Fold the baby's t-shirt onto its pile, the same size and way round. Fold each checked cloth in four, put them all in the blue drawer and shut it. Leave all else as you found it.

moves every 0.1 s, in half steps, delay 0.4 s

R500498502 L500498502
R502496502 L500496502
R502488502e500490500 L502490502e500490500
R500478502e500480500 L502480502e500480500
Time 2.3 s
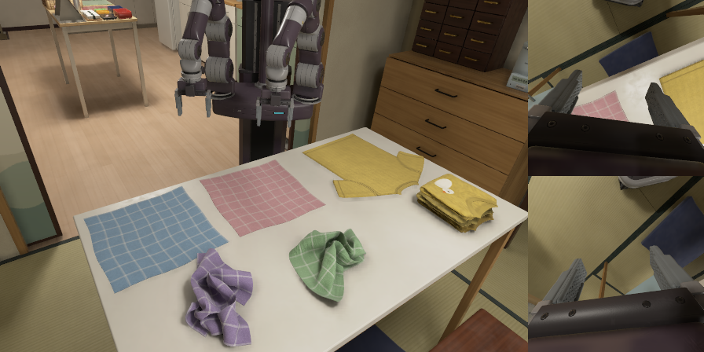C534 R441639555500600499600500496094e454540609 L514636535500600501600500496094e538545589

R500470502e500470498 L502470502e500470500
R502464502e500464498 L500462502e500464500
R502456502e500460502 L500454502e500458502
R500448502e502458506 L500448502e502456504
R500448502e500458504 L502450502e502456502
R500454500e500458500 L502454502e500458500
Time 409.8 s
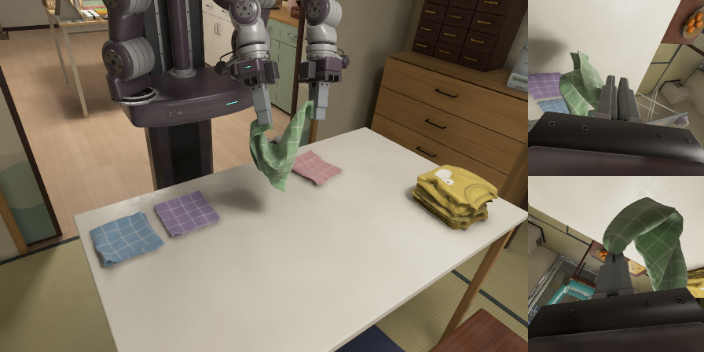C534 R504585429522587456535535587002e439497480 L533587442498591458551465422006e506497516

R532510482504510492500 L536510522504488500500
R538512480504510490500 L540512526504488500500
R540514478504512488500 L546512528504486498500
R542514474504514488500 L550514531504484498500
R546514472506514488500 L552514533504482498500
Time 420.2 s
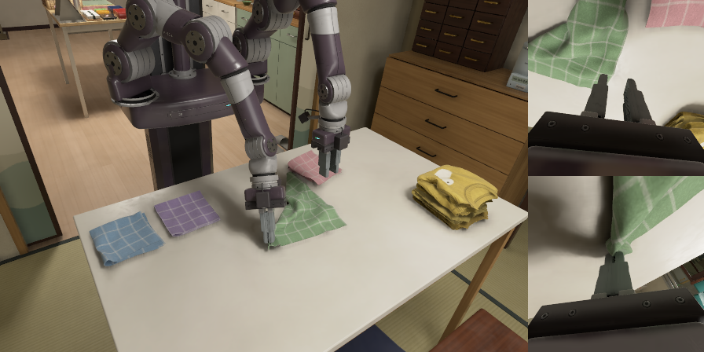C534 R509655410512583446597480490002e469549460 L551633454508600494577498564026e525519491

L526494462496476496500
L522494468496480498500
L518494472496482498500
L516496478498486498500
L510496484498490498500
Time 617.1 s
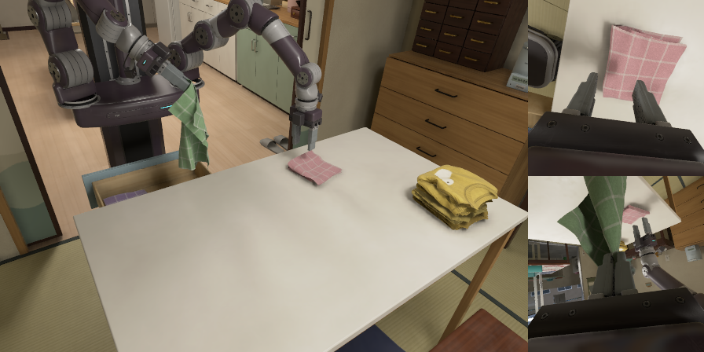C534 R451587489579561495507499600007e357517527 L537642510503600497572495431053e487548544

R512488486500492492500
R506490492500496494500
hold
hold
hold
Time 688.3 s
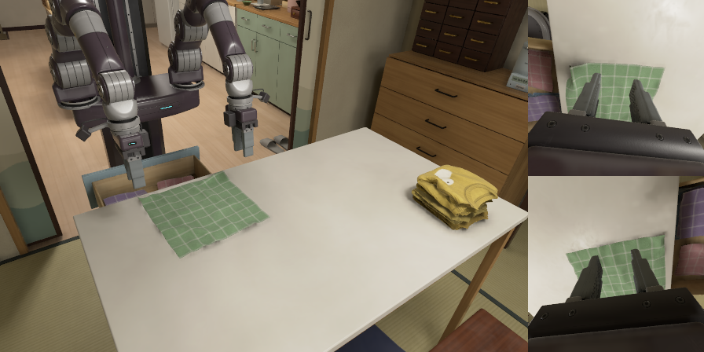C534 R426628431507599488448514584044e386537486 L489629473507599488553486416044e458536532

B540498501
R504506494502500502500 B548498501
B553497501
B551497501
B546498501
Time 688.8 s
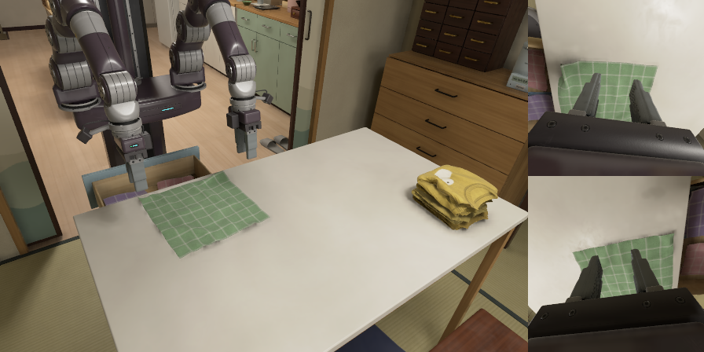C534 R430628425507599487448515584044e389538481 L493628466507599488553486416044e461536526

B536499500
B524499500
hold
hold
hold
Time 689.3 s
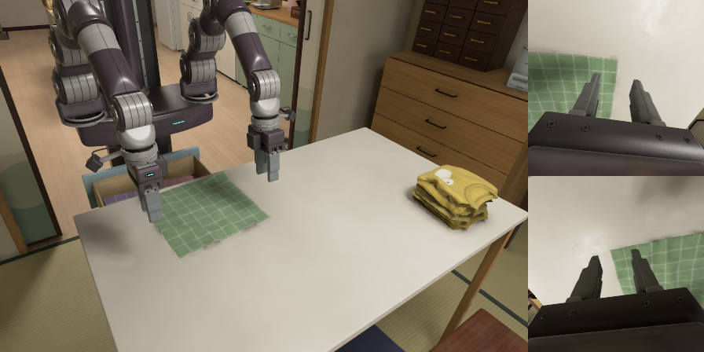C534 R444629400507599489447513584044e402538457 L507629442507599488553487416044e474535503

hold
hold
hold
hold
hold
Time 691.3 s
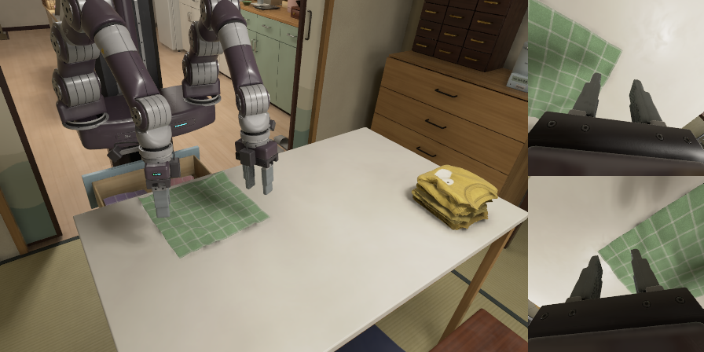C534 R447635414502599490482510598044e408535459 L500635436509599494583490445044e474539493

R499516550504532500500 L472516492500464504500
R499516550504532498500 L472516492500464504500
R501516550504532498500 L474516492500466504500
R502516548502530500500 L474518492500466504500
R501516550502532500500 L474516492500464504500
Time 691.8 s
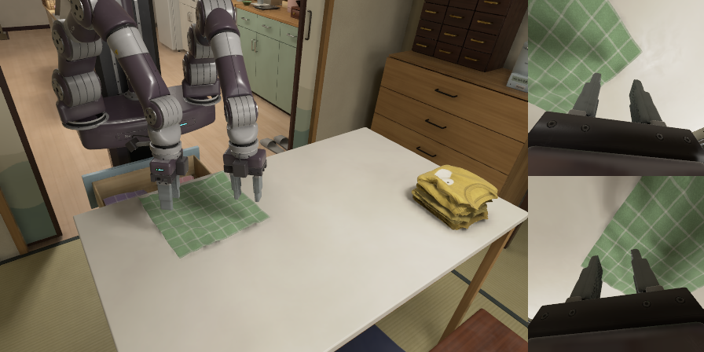C534 R447640427498600493513508599044e410534463 L493640434507600498597492477044e471542489

R499516550504532498500 L472516492498464504500
R499516550504532498500 L472516492498464504500
R501518550502532498500 L474516492500464502500
R502516548502532498500 L474516492500466502500
R502516548502532498500 L472518492498466504500
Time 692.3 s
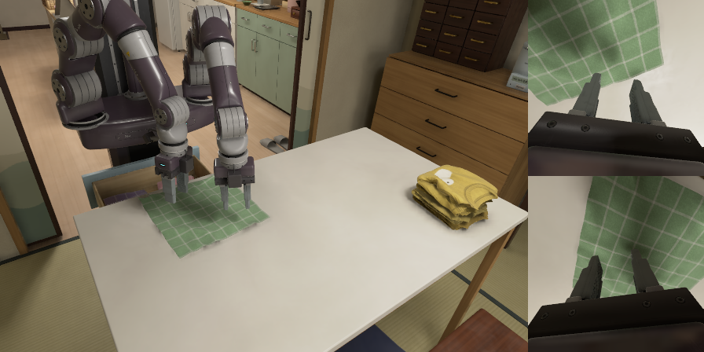C534 R448645440498600496543505590044e413534468 L486645431504600501599496511044e469547485

R502516548502530498500 L474516492496466504500
R502514544502526498500 L478512492498470502500
R502510536502522498500 L482510494498474502500
R500508526502518498500 L486508496498480502500
R500506518502512498500 L490504498498488502500
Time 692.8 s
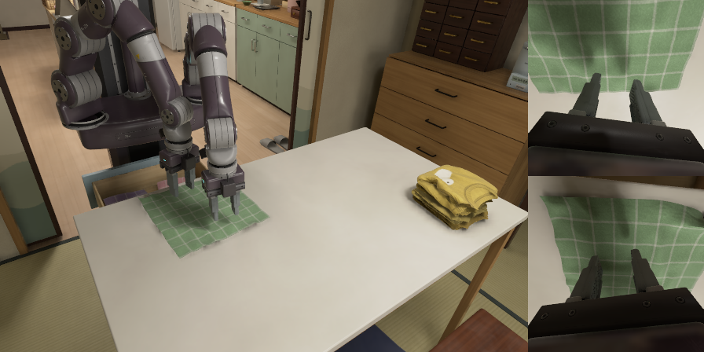C534 R449650453498600498568502573044e415535473 L479650429501600501590498544044e466550482

R498502510 L494502498
L498500500500498500500
R500498502
hold
L498498502
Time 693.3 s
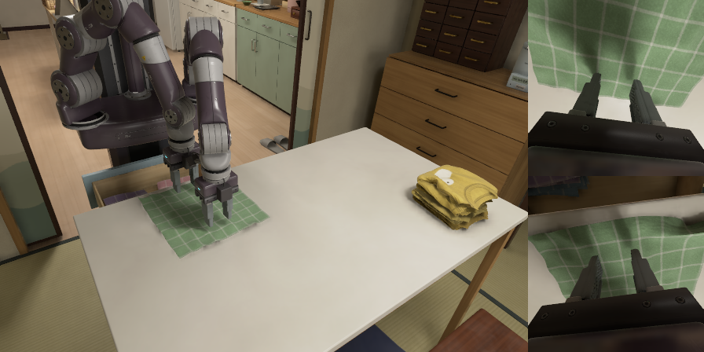C534 R450653461500600500580500561044e417536476 L475653427500600500580500560044e465552480

hold
hold
L498498502
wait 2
R500502502 L500502502
R502508502 L502508504500502500500
R504514504 L502514504
R504518506 L502518504500502500500
R504518504 L502518504
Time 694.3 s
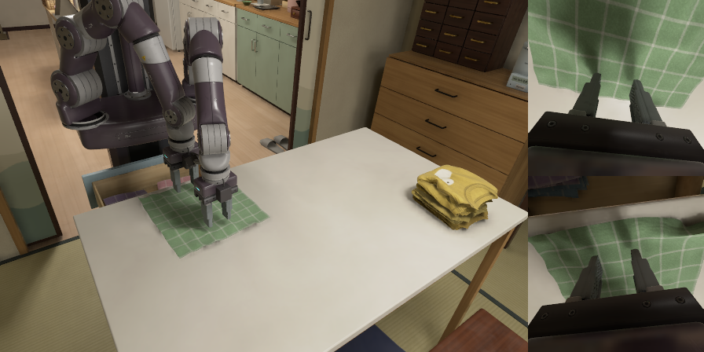C534 R450653461500600500579500561044e417536476 L475653427500600500580500560044e464553480

R502514504 L502514504
R500510502 L502510502
R500508502 L500508502
R500506502 L498506500
R498506502 L498504500
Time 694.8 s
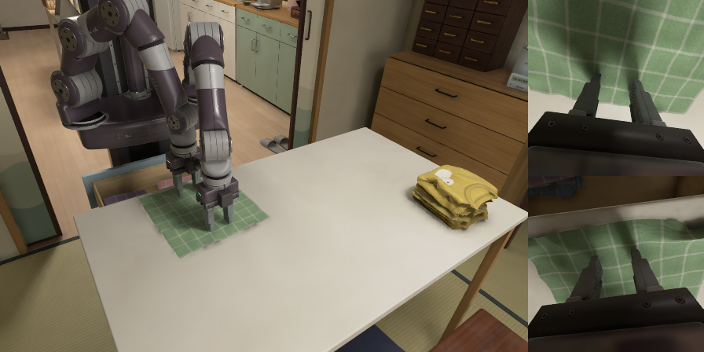C534 R451657462500600500579500561044e420539476 L475657428500600500581500559044e465555479

R498504500 L500502502
R498502500 L500504502
hold
hold
hold
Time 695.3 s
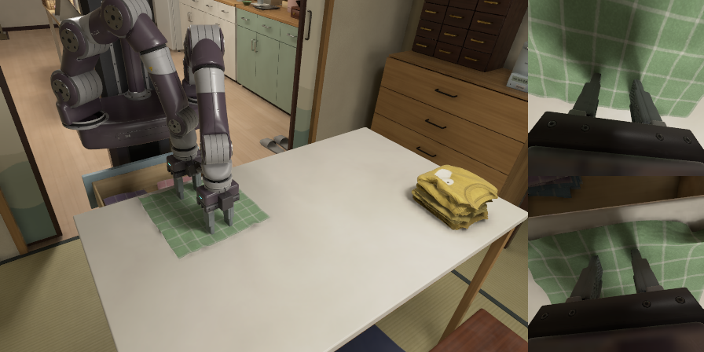C534 R451659462500600500579500561044e421540475 L476659428500600500581500559044e465556478

R498504502500502500492 L498504502500500500492
hold
hold
hold
R498502500500500502493 L500504502500500500494
hold
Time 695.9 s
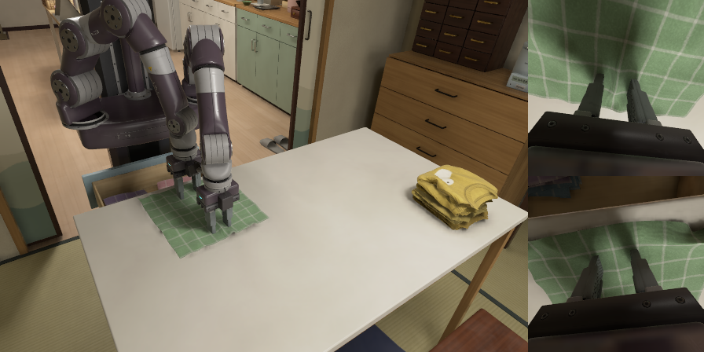C534 R451659462501600500580500560036e421540475 L476659428500600500581500559036e465557478

hold
hold
R498504502500500500493 L500504502500500500492
hold
hold
hold
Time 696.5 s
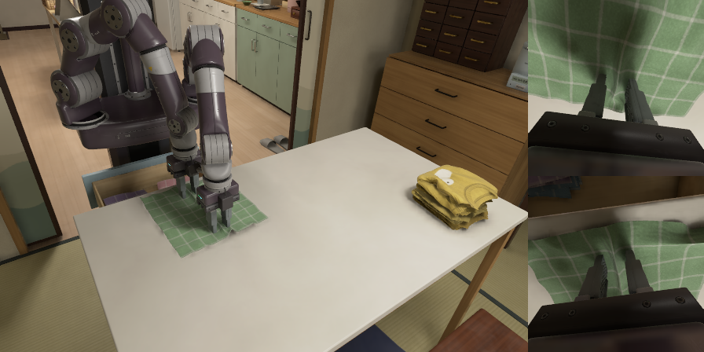C534 R451659462500600500580500560030e422541475 L476659428500600500581500559030e465557478

R498502500500500502493 L498504502500500500494
hold
hold
hold
R498504502500500500494 L498504502500500500493
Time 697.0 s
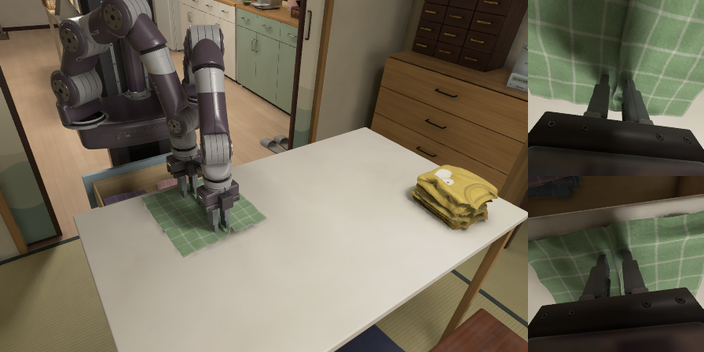C534 R451659462500600500580500560023e421541475 L476659428500600500581500559022e465556478

hold
hold
hold
R498504502500500500497 L500504502500500500497
L500504502500500500497
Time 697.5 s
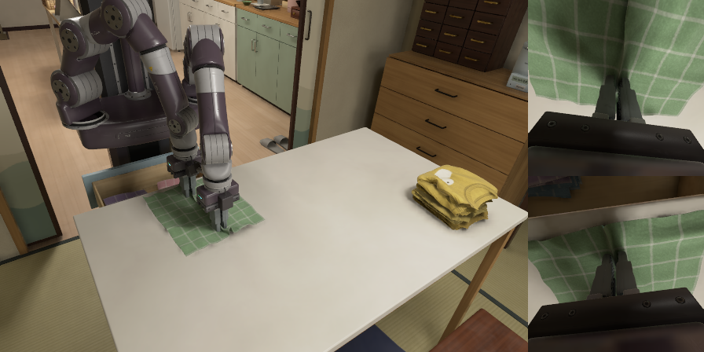C534 R451659462500600500580500560010e422541475 L476659428500600500581500559009e465556478

hold
hold
R496502502500500502495 L498504502500500500495
hold
hold
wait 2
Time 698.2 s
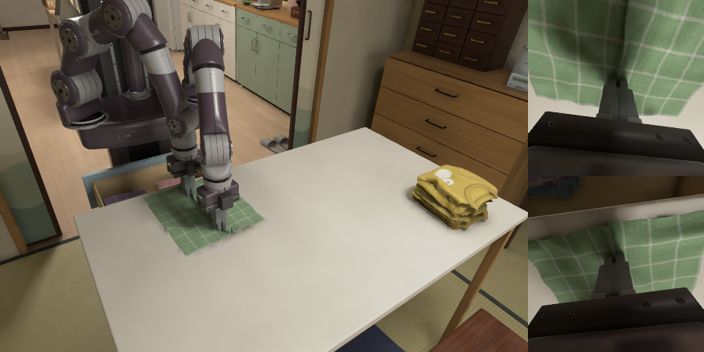C534 R451659462500600500580500560004e421541475 L476659428500600500581500559004e465556478

hold
R498504500
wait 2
R498498502 L500498502
R498492502 L500492502
R500482502 L500482502
R500472502 L498472502
R500464502 L500464502
R500462502 L500460502498500498500
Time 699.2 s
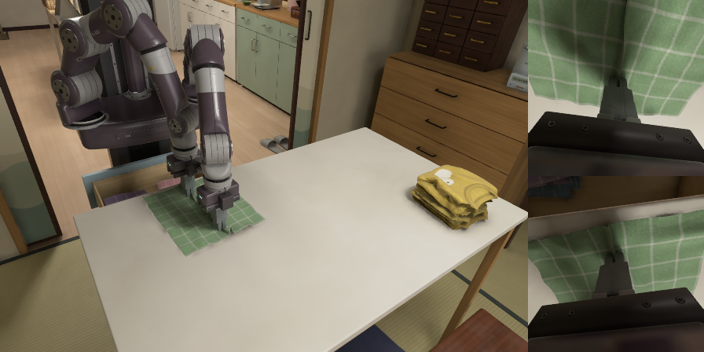C534 R451659462500600500580500560002e421540475 L476659428500600500581500559002e465556478

R502460502500502500500 L502458502
R500458502 L502458504
R500460502 L502460504
R502464504 L502462504
R506464506500502500500 L504464504498502498500
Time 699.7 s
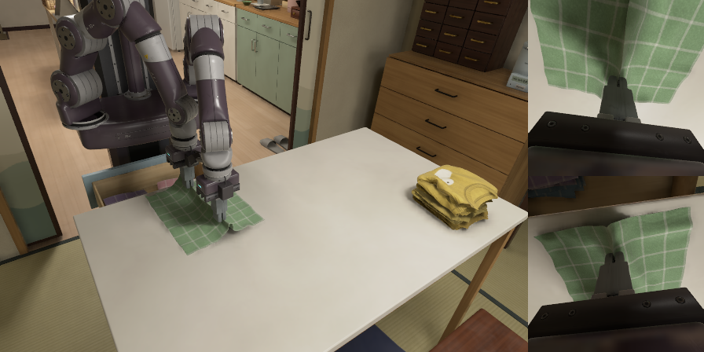C534 R451651462500600500580500560002e418536477 L476651428501600499581500559002e465551481

R508464506 L506464504
R510462508500502500500 L508462506498500498500
R514460512 L512460510498500498500
R518462514500502500500 L516460514498502498500
R520464514 L518460514496502498500
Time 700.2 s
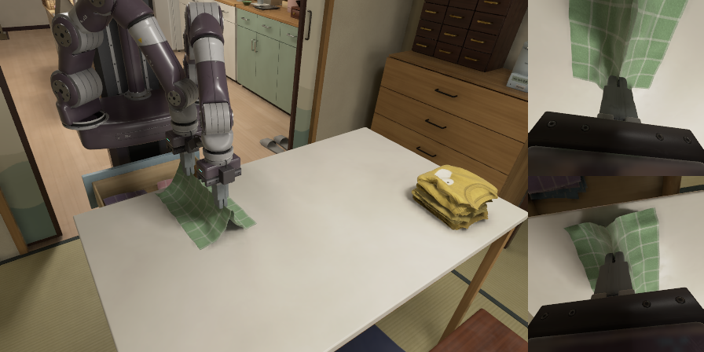C534 R452640463500600500581500559002e412530480 L477640429501600498581500558002e464545485

R522466516500502500500 L520466514498502498500
R524472518 L522472514498502498500
R526480516500502500500 L522478514498502498500
R526488518 L522486516500502498500
R528492520502502500500 L524492518500504498500
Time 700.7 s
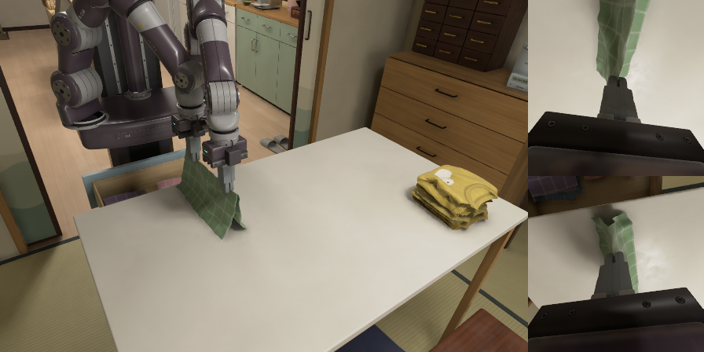C534 R457630466500600500582500558002e409526483 L481630431503600495582501558002e465538491

R532496522502504498500 L528498522
R538500526500504498500 L534500524500502500500
R540500528 L538498526500502500500
R540500528500502500500 L538498526500502500500
R536500526 L534498524
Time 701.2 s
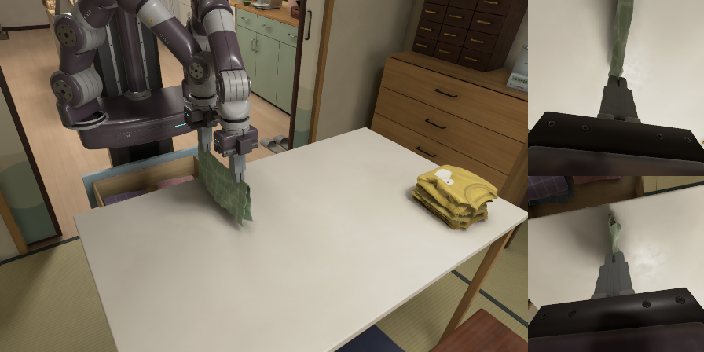C534 R465626471499600500583500556002e412527486 L488626435504600494583500555002e467535495

R528500520500502498500 L524498518502502498500
R516500512 L514500512
R502502502 L502504504
R492508496502502498500 L492508498502502498500
R484514492502502496500 L484512492502502496500
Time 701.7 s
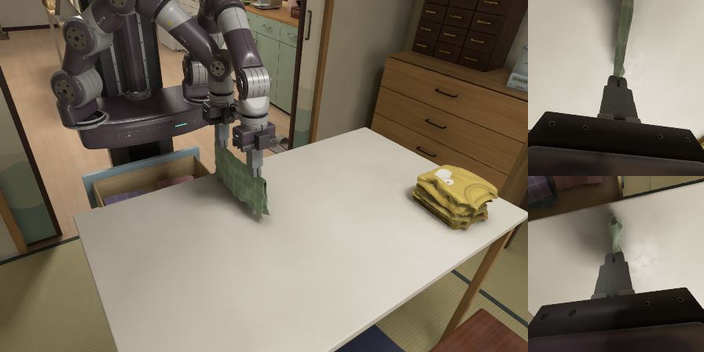C534 R476627478499600500584501554002e419531489 L499626442503600494584500554002e473533499

R478516488502500496500 L478516488504500496500
R474518486504500494500 L474520486504500496500
R474522486 L474522484504500496500
R474522486502500496500 L472524484504500498500
R472524484502500496500 L470524484504500498500
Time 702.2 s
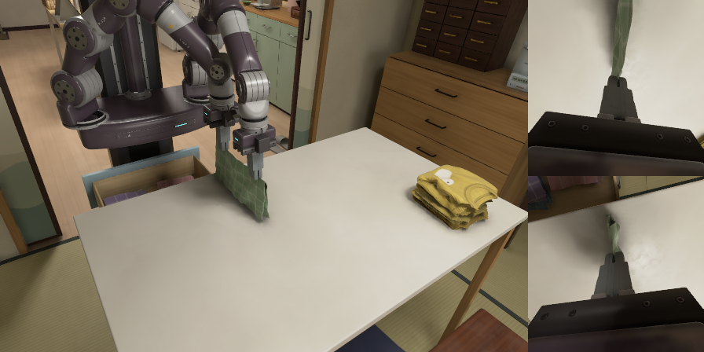C534 R475629477502600501585498553002e419532488 L498629441505600496585498553002e472534498

R466528482502500496500 L468528482
R464530482 L466530480502500498500
R466530480502500498500 L466530480504500498500
R466530480502500496500 L466530480
R466528482 L466528480502500500500
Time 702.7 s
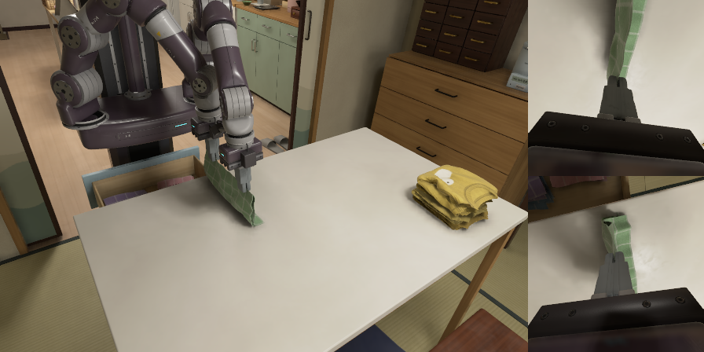C534 R468636473506600504585493553002e417531485 L490636437508600500585493553002e469539492

R468526482500500498500 L468526482502500498500
R472522484 L470522484502500498500
R472522486502500498500 L472522486
R472522484 L472522484502500500500
R472522484500500498500 L472522484
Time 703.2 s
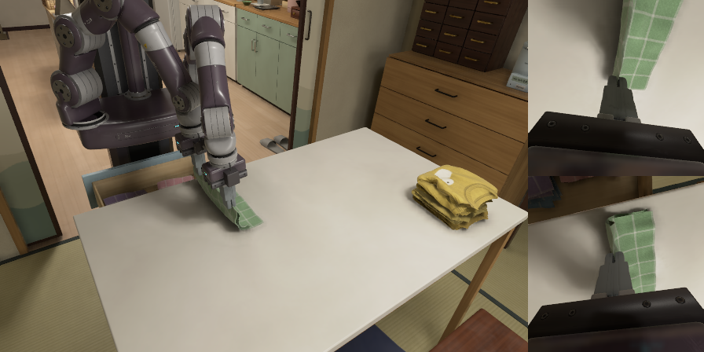C534 R459645467508599505584490553002e415532480 L481644431509599504584490553002e465546484

R472520484500502498500 L472520484502500498500
R472520486 L472520486
R476518486500500498500 L474518486
R478516488 L478516488500500500500
R480512490 L482514490
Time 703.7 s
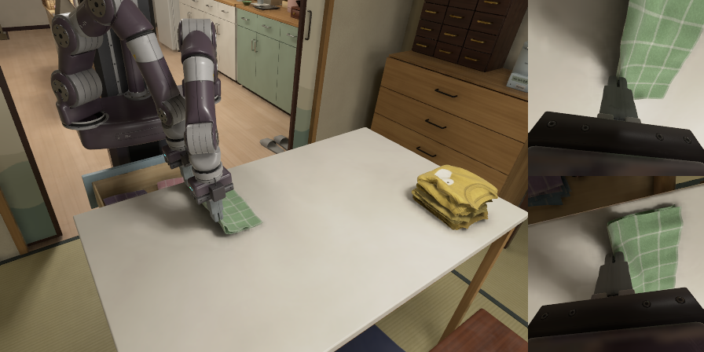C534 R452651462510599507584488553002e414534476 L474651426510599506584488553002e461553479

R484510492500500498500 L484512492
R488508496 L488508494
R492504498 L492504498
L496500500
L498498502502500500500
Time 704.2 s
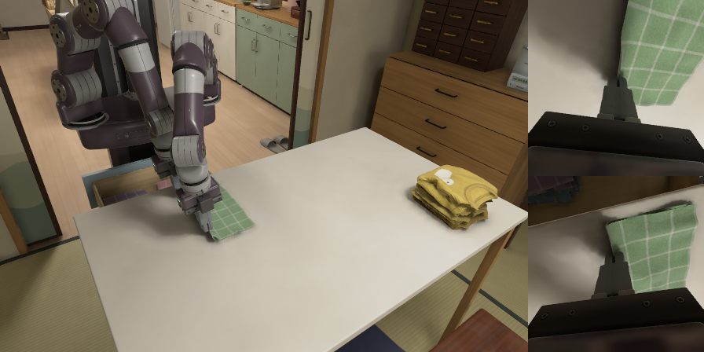C534 R445656458511599507584487553002e413537472 L468656423511599507584487553002e457559476

L500498502
R500500500502500500500
hold
hold
hold
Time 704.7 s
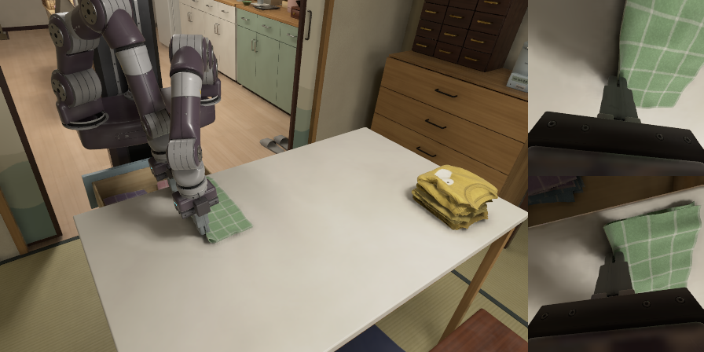C534 R444657458512599507584486553002e412537470 L466657422511599508584486553002e456561475

hold
R500498504
hold
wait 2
R498498500498500502510 L498498500498500500510
R496498498498500502514 L496498500498500502514
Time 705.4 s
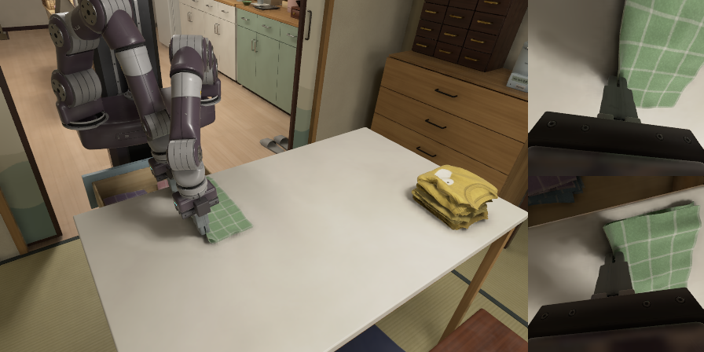C534 R444657458512599508584486553002e412537470 L466657422511599508584486553002e456562474

R494498498498500504500 L492496498498500504500
R492498496496500504500 L490496496496500504500
R488498494496500504500 L488496494496500504500
R484496492496500506503 L484498492498500504503
R480496490496500506500 L482498490496500506500
R480498490496500506500 L480496490496500506500
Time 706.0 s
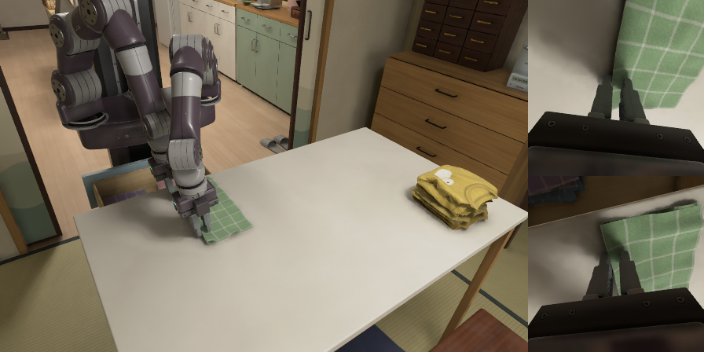C534 R443657457510599507584488553016e413537470 L466657421510599507584488553016e456561475

R482496492496500506500 L482494492496500506500
R488494494496500504503 L488492494496500504503
R494486498498500504500 L494484498496500504500
R498476500498500504500 L498474500494502502500
R500462502498500504500 L502464502492500500500
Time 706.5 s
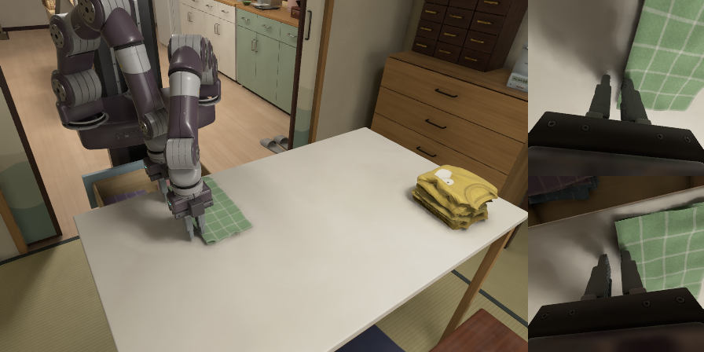C534 R439657454504600503585495553019e412536470 L461656418505600503584494553019e455561474

R500456504498500504504 L502456504492500498504
R502458504 L500456504492500498500
R502462502498500502500 L502462504
R500472500498496502500 L506472506498504500500
R498480498500494500504 L510480512500508500504
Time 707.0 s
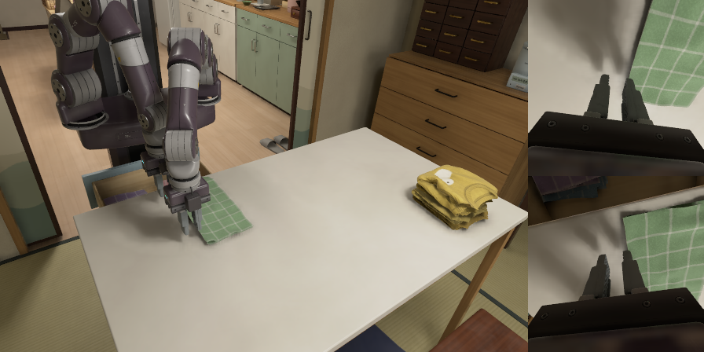C534 R438651454501600501585498553022e409533472 L460651418503600498585499553022e455557477

R498484496502488500500 L518482520500512500500
R496484494500482500500 L524484526500516500500
R496484492500476500500 L530484530502522500500
R496486490500474500503 L534484534502528500503
R494488488500470500500 L536488538502530500500
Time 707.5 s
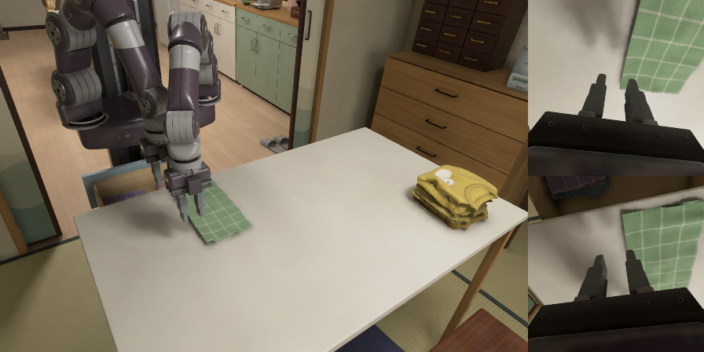C534 R438643453500600500583500555030e405528475 L461643419503600494586500551030e455549481

R494488488500466500500 L538488540502532500500
R496488488500466500500 L538488540502534500500
R496490488500466500503 L536490538502536498503
R496492488500464500500 L532492536502536498500
R498494486500464500500 L528494536504534500500
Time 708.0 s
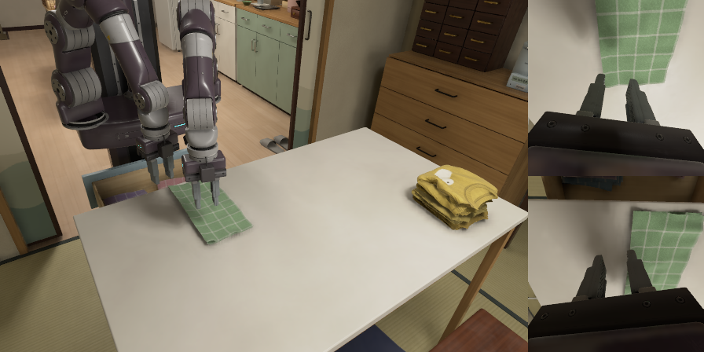C534 R436639451500600500568500573033e402526475 L470639427501600494595501530033e460543487

R500494488498468500500 L524494532504532500500
R502496490498470500503 L516496528502532498503
R506498492500470500500 L508498524502532498500
R508500492500470500500 L504498524502530498500
R512502490500468500500 L502500524502530500500
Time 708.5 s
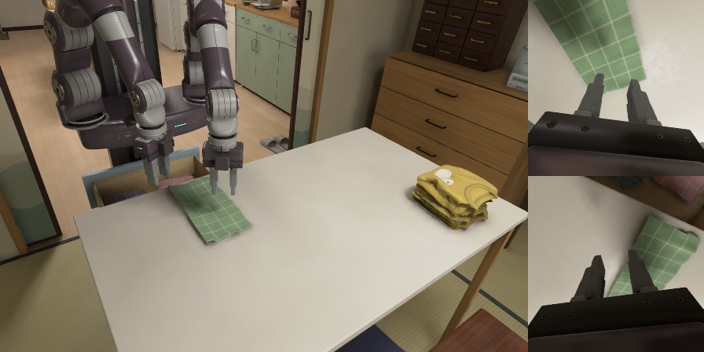C534 R436637447500600501540500592036e401526474 L479637437499600496600501497036e466538493

R514500490500466500504 L500500526502534500504
R516502490500466500500 L498502526502536498500
R518502488500464498500 L496502528502536498500
R520502488500464498500 L494502528502534498500
R520502488500466500503 L496502528502534498503
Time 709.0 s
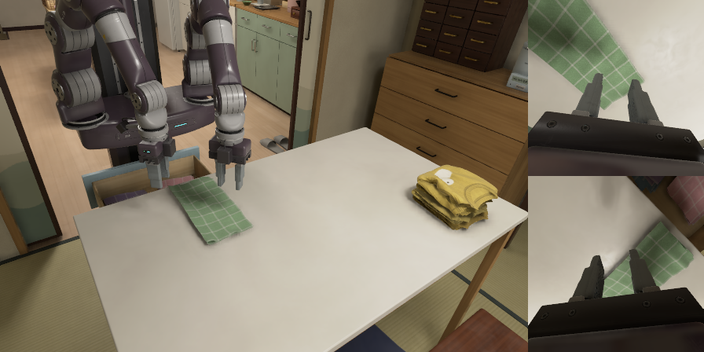C534 R438637444500600500511500599039e402527472 L482637444499600497595500467039e467535496

R520504490500466500500 L494502528502534500500
R520504490500468498500 L494502526502532500500
R518502492498472498500 L494502524502528498500
R516502492498474500500 L494502522500526498500
R514502492500478500500 L494500518500522500500
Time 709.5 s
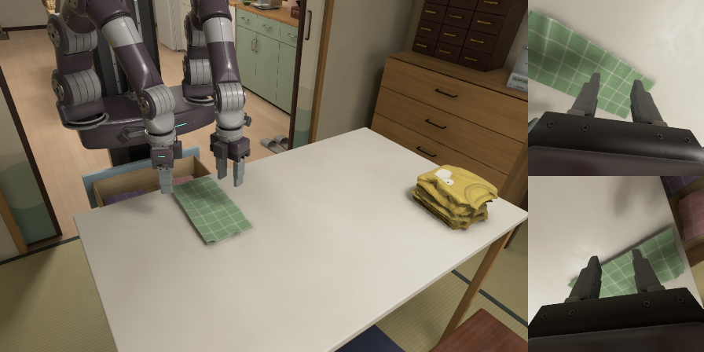C534 R443638440499600500478499597046e406530470 L481638451499600499578500438046e466533499

R512502494500482498500 L496500514500518500500
R508500496500488498500e502506498 L496500512502512500500e500492498
R504500498500492500500e508500496 L496500508500508500500e502498494
Re508500494 Le500498498
R500500502
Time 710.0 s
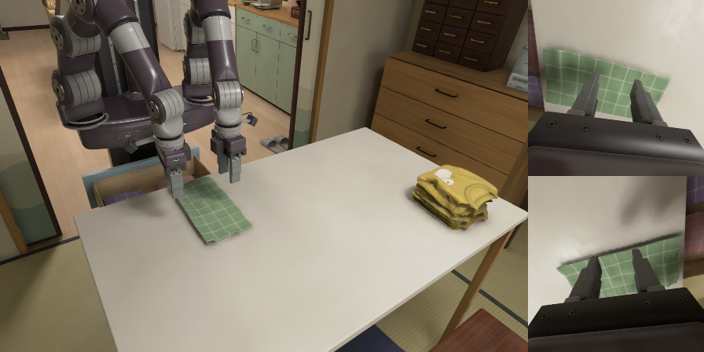C534 R448639437499600500453500588046e409532468 L480639457500600500559500419046e466531502

hold
hold
R500502502 L498502502
R502508504500500498503 L496508500500500500503
R506514506502500496500 L494516498500500502500
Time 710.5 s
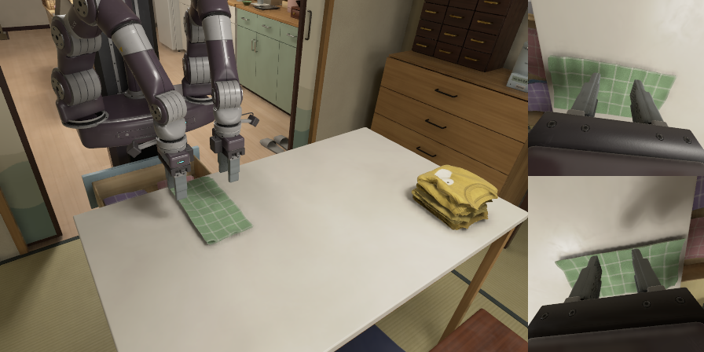C534 R450639436500600500447500585046e411533467 L480639458500600500553500415046e466530502

R508520506 L494522496498500502500
R510528508502500496500 L492526496498500502500
R512532510502500494500 L490530496498500504500
R512532510502500496500 L490534496496500504500
R512532510504500496500 L490534496496500504500
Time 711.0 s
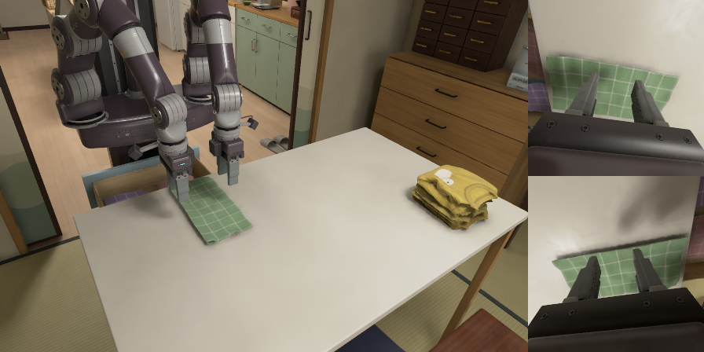C534 R451642437501600501447500585049e411534466 L479642458499600500553501415049e466531500

R512532508502500494500 L492532494
R510530506502500496500 L492528496498500502500
R506526506502500496500 L494526498498500502500
R504520506 L496520498
R502516502 L498516500
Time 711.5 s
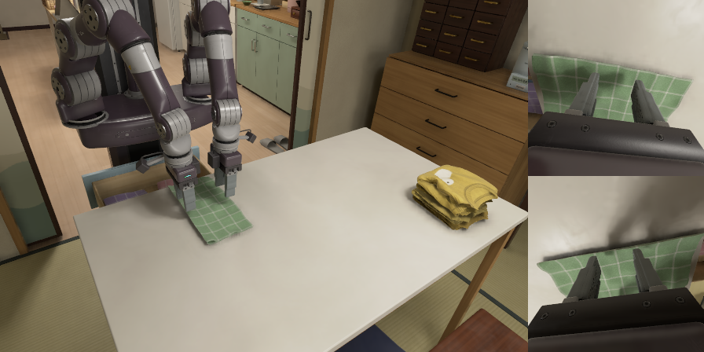C534 R454651439505600504447500585049e416539464 L477651456495600498553500415049e467536495

R500512502 L498512502
R498512502 L498510502
R498510502 L498508502
R498506502 L500506502
R498504502 L500504500
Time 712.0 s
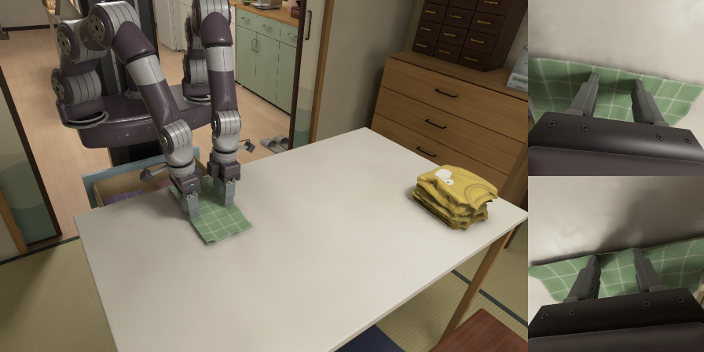C534 R456657440507600505447500585049e419544462 L476657455494600497553500415049e468541492

hold
hold
hold
R498504502502500500493 L500504502498500500493
hold
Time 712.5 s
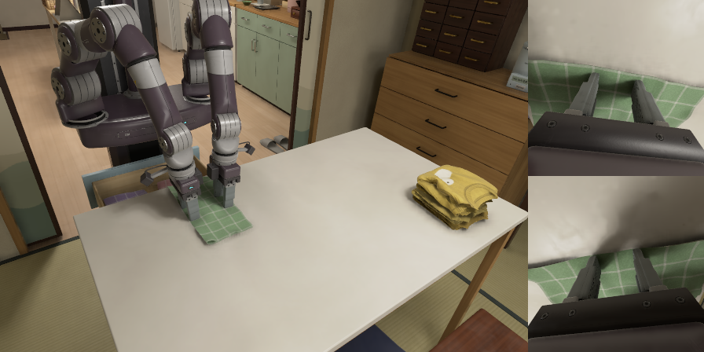C534 R456659440508600504447501585049e419545462 L476659455494600497553500415049e469542491

hold
hold
R498504502500500502494 L498504500500500500493
hold
R498504502502500500500
hold
